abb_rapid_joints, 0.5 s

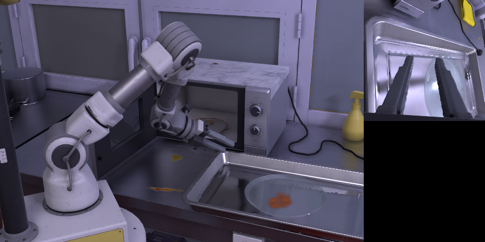R joints 100 49 49 130 45 -68 88, 195 -506 910, -6 -84 -54, -63 -39 67, 33. Torso joints 273. Camera -1095 114 1611, 86 -32 -39, -36 -93 -3
MoveAbsJ [99.7,48.6,48.5,129.6,45.4,-68.5,87.6], vmax, fine, tool0;
g_MoveTo 32.9;
Set_torso [272.8];

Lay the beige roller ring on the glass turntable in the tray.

MoveAbsJ [93.2,59.3,53.6,120.4,38.4,-74.2,103.7], vmax, fine, tool0;
g_MoveTo 29.9;
